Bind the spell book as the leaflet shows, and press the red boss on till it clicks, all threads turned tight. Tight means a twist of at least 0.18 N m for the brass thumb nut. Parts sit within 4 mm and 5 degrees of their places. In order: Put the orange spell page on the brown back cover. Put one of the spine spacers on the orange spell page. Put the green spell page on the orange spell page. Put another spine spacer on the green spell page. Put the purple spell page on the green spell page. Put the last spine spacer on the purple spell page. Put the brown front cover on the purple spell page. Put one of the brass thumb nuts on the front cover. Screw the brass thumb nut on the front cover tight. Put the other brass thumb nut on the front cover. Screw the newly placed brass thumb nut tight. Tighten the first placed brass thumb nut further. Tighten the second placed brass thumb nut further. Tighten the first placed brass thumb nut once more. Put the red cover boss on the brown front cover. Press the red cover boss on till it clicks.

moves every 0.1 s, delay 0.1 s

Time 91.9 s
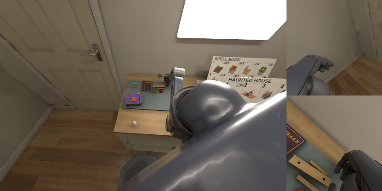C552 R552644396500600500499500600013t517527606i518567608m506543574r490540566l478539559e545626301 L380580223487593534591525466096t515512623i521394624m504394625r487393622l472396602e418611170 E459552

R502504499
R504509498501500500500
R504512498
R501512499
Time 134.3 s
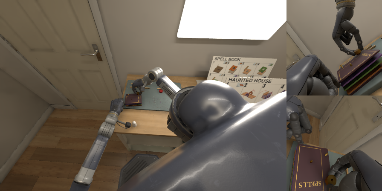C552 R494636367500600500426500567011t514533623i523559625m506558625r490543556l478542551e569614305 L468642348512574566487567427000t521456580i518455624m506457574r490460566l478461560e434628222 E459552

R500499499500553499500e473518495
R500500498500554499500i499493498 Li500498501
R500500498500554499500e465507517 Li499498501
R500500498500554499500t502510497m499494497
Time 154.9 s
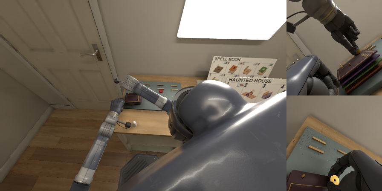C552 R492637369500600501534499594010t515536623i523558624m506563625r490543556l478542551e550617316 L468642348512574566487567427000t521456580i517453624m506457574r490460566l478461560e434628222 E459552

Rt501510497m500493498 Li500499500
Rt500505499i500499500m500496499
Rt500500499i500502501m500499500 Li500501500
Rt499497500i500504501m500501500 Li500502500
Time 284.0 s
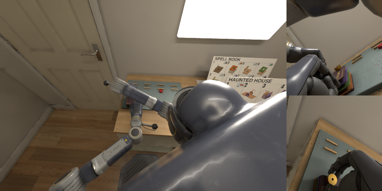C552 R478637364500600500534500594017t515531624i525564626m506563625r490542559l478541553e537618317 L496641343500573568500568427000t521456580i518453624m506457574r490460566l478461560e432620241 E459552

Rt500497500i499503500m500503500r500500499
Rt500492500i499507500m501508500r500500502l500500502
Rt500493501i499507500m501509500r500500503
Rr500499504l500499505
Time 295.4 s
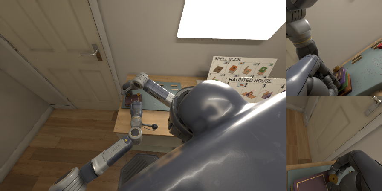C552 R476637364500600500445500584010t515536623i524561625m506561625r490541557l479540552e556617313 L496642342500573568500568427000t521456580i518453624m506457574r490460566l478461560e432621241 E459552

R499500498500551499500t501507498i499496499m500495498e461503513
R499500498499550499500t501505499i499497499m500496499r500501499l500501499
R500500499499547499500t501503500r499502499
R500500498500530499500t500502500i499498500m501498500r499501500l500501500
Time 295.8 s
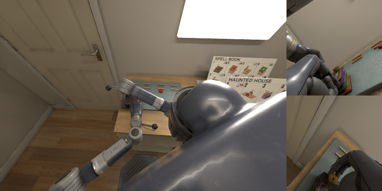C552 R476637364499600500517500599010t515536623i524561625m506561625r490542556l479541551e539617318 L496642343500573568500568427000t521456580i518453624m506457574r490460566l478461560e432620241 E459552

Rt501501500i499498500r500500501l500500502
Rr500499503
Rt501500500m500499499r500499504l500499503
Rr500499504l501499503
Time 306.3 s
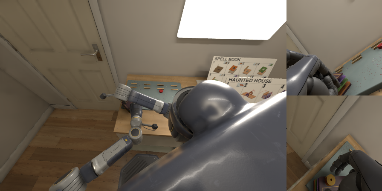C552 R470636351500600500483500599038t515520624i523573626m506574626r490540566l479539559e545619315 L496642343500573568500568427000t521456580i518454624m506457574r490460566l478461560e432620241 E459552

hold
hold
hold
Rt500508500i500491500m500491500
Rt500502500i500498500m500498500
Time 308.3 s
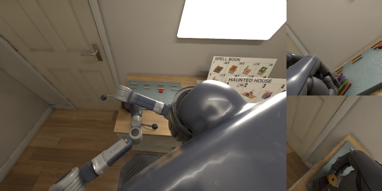C552 R470637351500600500483500598017t515530624i524563625m506563625r490540559l479540554e545619314 L496642342500573568500568427000t521456580i518454624m506457574r490460566l478461560e432620241 E459552

R501499504500504500500
R502499508500507500500
R502499511500510500500r500501499l500501498
R503499513500512500500
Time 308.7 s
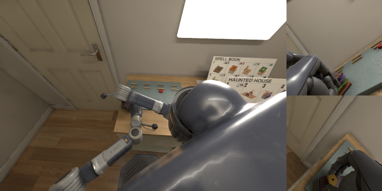C552 R470637354500600500490500600017t515530624i524563625m506563625r490541557l478541552e543619315 L496642343500573568500568427000t521456580i518454624m506457574r490460566l478461560e432620241 E459552

R505499514501513500500
R507499514501514500500t501515496r499501499
R507499514500514500500
R508499514500514500500e494494509
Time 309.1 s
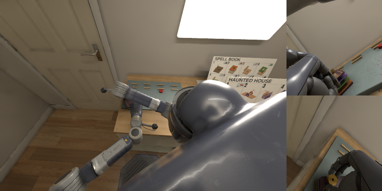C552 R473637360500600500511500599017t515530624i524563625m506563625r490542556l478542551e540618318 L496642343500573568500568427000t521456580i518454624m506457574r490460566l478461560e432620241 E459552

R508499513500512500500
R508499510500510500500
R507499507500508499500
R505499504500506499500
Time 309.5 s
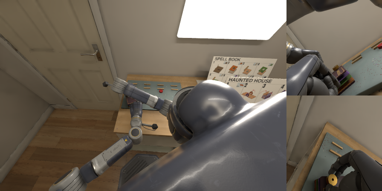C552 R476637366500600500528500596017t515530624i524563625m506563625r490542556l478542551e539616320 L496642342500573568500568427000t521456580i518454624m506457574r490460566l478461560e432621241 E459552

R502499501
hold
hold
hold
Rt501508498i499496499m500497499 L501499501
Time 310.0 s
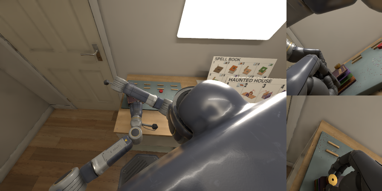C552 R477637367500600500531500595017t515530624i524563625m506563625r490542556l478542551e538616320 L496642342500573568500568427000t521456580i518454624m506457574r490460566l478461560e432621241 E459552

Rt499500500i500499500m500499500 L502499503
Rt500498500i500502500m500501500 L504499505
R500498498t500497500i500503500m500503500 L505500506
R500496498t500497500i500504500m500504500 L504499507
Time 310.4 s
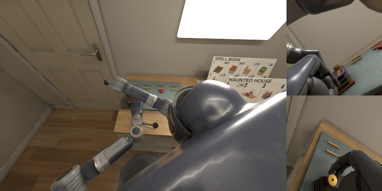C552 R477637367500600500531500595021t515528624i524565625m506564625r490542556l478542551e538616320 L498642345500573568500568427000t521456580i518454624m506457574r490460566l478461560e433619244 E459552

R500495497501496500500t500494500i500507500m500507500r500499502l500499501 L503499507
R500497497500478500500r501497503l501498505 L502499506
R501499498500458500500m500504500r500498506l500499504e536504488 L502499504
R502499499500449501500t500498500r500499504l501498504 L501499503e500496507
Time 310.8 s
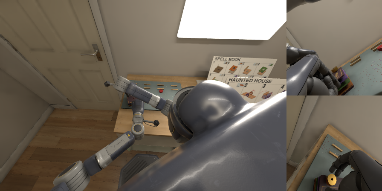C552 R478636366501600500499500600033t515522624i524571625m506571625r490540559l478540554e546617317 L499641348500573568500568427000t521456580i518454624m506457574r490460566l478461560e435618247 E459552

R502499499500447501500m501501500r500500503l500499504
R500499499500446500500r500500502l501499504 L499499500
R500499499500446500500r500500502e531482507
R500499500500447501500r500500502
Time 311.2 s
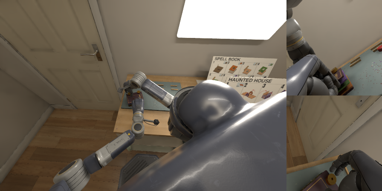C552 R478636366501600500427501568035t515522624i524572625m507572625r490540563l479539558e561613316 L499641349500573568500568427000t521456580i518454624m506457574r490460566l478461560e434617248 E459552

R501498500500451501500r500500502l500500501
R500497500500469502500r500500502
hold
hold
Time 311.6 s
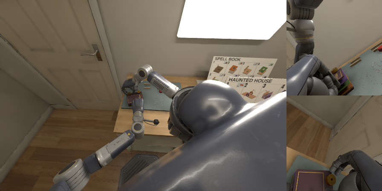C552 R478636367500600500404500528035t515522624i524572625m507572625r490540565l478539559e565607320 L499641349500573568500568427000t521456580i518454624m506457574r490460566l478461560e434617248 E459552

R500499498500500500500
hold
Rt500504500i500496500m500496500
R500502500t500510500i500495500m500490500 L500500499
R500504499i500495500
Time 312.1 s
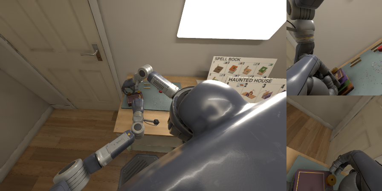C552 R478636367500600500404500528031t515523624i524570625m507570625r490540566l479539559e565607320 L499641349500573568500568427000t521456580i518454624m506457574r490460566l478461560e434617248 E459552

R500503498t500504500i500495500m500495500
Rt500503500i500495500m500501500
Rt501502499i500498499m499497499
Rt501510497i499496498m499494497r500501498l500501498
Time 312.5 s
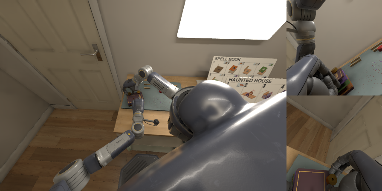C552 R478637367500600500404500528020t515530624i524565626m507565625r490540566l479539559e565607320 L499642349500573568500568427000t521456580i518454624m506457574r490460566l478461560e434617248 E459552

R500500499t502514496i499494498m499491497r500500497l501500497
R500500499500504500500t501510497i499495499m500493498l501501497
R500500498500522499500r500500497l501501497
R500500497500541499500t501510497r500500497
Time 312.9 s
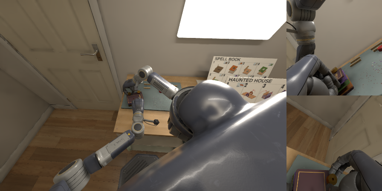C552 R478637367500600500409500541017t515531624i524565625m506564625r490540562l479540556e564609318 L499642349500573568500568427000t521456580i518454624m506457574r490460566l478461560e434617248 E459552

R500500497500550500500t501512496i499494498m500493497l500500498 L500499499
R499500498500552500500t502513496i499493498m500491497r500500497l500500498e476517491
R499500498500553500500t502515496i499492498l500500498
R499499498501553499500r500501497l500501498
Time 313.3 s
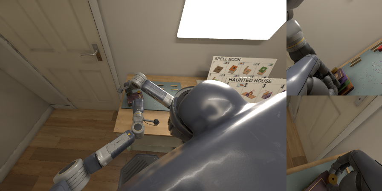C552 R478638367500600499462500593017t515532623i524564625m507563625r490540559l479540553e554617314 L499642349500573568500568427000t521456580i518454624m506457574r490460566l478461560e434617248 E459552

R499500499500552499500l500501498e459501516
R499500499500549500500t502515495m499491496
R499499498501531500500r500501499
R499499498501511499500
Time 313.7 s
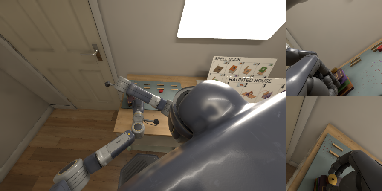C552 R477637366499600500526500597017t514532624i524564625m506563625r490541557l478541552e540617319 L499641349500573568500568427000t521456580i518454624m506457574r490460566l478461560e435617248 E459552

R500499499500502499500
Rt502510497i499496499m500494498r499501499l500501499
Rt501507498i499497499m500496499
Rt500503500i500499500m500499500r500501500l501500500
Rt500499500i500501500m500501500r501499501l500499501
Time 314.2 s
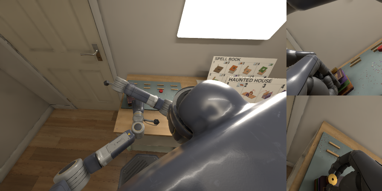C552 R477637367500600500528500596019t514530624i524565625m506564625r490542556l478542551e539616319 L499641349500573568500568427000t521456580i518454624m506457574r490460566l478461560e434617248 E459552

Rt500498500i500502500m500502500
Rt500497500i500503500m500503500
Rt500496500i500504500m500504500
Rt500494500i500506500m500506500r500499502l500500502
Rt501494500m500505500r499499506l500500503
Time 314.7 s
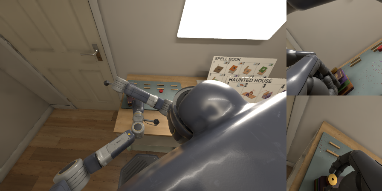C552 R477637366500600500528500596028t514526624i524569625m506569625r491541557l478541552e539616319 L499641349500573568500568427000t521456580i518454624m506457574r490460566l478461560e434617248 E459552

Rl501499503
Rl501497504
Rm500501500r500500502l501498503
Rr500500502l501499503
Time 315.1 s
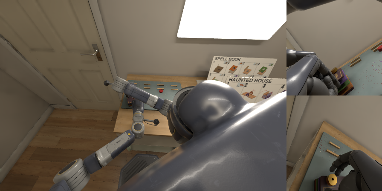C552 R477637366500600500528500596035t515522624i524572625m506572625r490540563l479539557e539616319 L499641349500573568500568427000t521456580i518454624m506457574r490460566l478461560e434617248 E459552

Rr500500502
R500497498r500500502l500500502
R500495498500496500500
R501496499500478500500e519500496
R501498499500459500500e536501489
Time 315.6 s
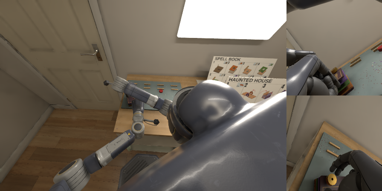C552 R477636366500600500521500598035t515522624i524572625m506572625r490540566l479539559e543616319 L499641349500573568500568427000t521456580i518454624m506457574r490460566l478461560e435617248 E459552

R502499498500450500500
R501499498500448501500e538496489
R500499499500448501500
R501499500500448500500
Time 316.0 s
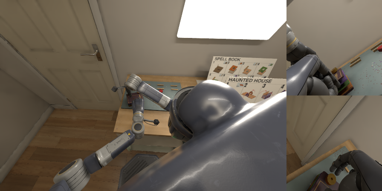C552 R478636366500600500449501586035t515522624i524572625m506572625r490540566l479539559e558615314 L499642349500573568500568427000t521456580i518454624m506457574r490460566l478461560e434617248 E459552

R501499500500448500500
R500498500500452501500
R500497500500470502500
hold
